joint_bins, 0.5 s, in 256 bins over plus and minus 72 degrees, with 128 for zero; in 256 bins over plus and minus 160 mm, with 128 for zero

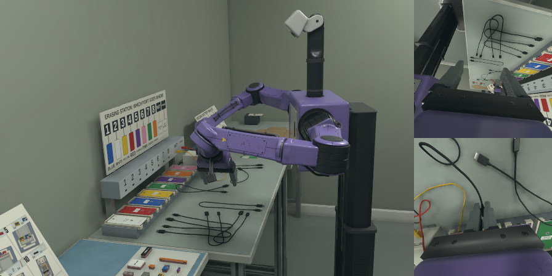R joints 104 55 58 102 -63 -81 79, 498 -275 71, -1 0 -100, 21 98 -1, 11. L joints 153 89 34 110 -17 -109 -45, 398 330 241, -12 -56 -82, 98 -21 0, 84. Torso joints 835. Base. Camera 316 1574 691, 9 -97 -24, -100 -8 -5

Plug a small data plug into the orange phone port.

121 120 132 111 131 130 119 0 128 128 128 128 128 128 128 228 128 128 128 128
